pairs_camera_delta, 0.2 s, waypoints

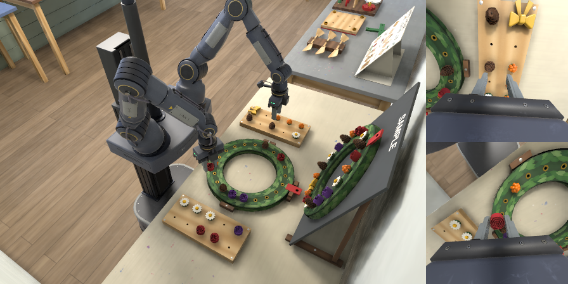R -12 96 1269, 5 69 72, 85 -41 33, 33. L 293 -130 1476, 5 68 73, 53 -64 56, 41. Base. Camera 1105, -5 -68 -73

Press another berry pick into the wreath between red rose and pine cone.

R: position x=+13 y=-13 z=+28 rotation rx=+0.5 ry=+0.0 rz=+0.1 grip=-12 | L: position x=+17 y=-19 z=+32 rotation rx=+0.3 ry=+0.1 rz=+0.5 | base forward=+1 left=+0 turn_left=+0.0
